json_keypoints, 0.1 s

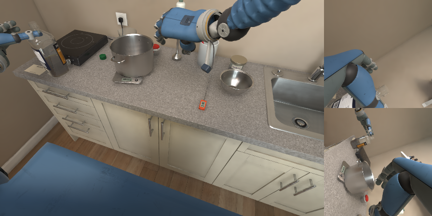R 740 211 274, 65 21 -73, 5 95 32, 77, tips 26 24 198, 37 126 199, 8 127 200, -22 127 193. L 625 924 276, 99 -14 0, -14 -99 0, 154, tips 27 18 196, 37 -167 198, 7 -168 200, -22 -169 194. Camera 94 36 622, 62 22 -75, 34 -94 0
{"right": {"points": [662.7, 186.0, 361.5, 737.8, 165.4, 258.1, 743.0, 257.1, 289.1], "thumb": [26.2, 23.5, 197.8], "index": [37.0, 126.1, 199.5], "middle": [7.6, 126.6, 199.6], "ring": [-21.5, 127.4, 193.4]}, "left": {"points": [505.9, 940.6, 275.6, 612.7, 838.0, 275.7, 636.7, 1010.0, 275.9], "thumb": [26.6, 17.8, 196.2], "index": [37.3, -167.3, 198.4], "middle": [7.1, -167.9, 199.6], "ring": [-22.1, -169.0, 194.0]}}

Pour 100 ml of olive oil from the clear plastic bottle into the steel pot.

{"right": {"points": [662.6, 186.1, 361.4, 737.7, 165.3, 258.0, 743.1, 257.2, 289.1], "thumb": [26.1, 24.1, 197.5], "index": [36.8, 126.5, 198.9], "middle": [7.6, 126.9, 199.4]}, "left": {"points": [505.8, 940.8, 274.9, 612.6, 838.2, 275.0, 636.6, 1010.1, 275.2], "thumb": [26.5, 17.9, 196.7], "index": [37.3, -167.6, 197.9], "middle": [7.1, -168.1, 199.6], "ring": [-22.0, -169.0, 194.2]}}
